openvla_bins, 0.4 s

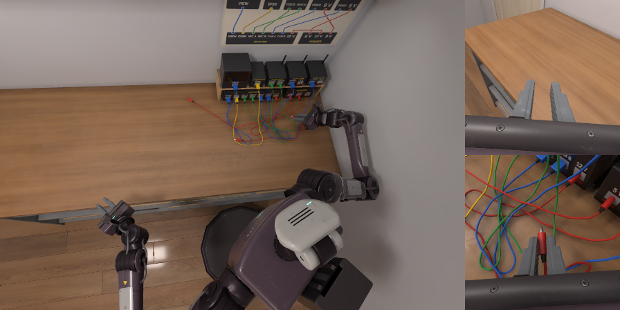R 326 -188 1242, -63 -15 76, 55 -78 30, 10. L -478 180 902, -77 -42 49, 60 -73 33, 21. Base. Camera 1149, 12 -32 -94

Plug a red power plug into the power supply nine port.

159 105 137 123 143 184 1 128 128 128 128 128 128 48 128 128 128
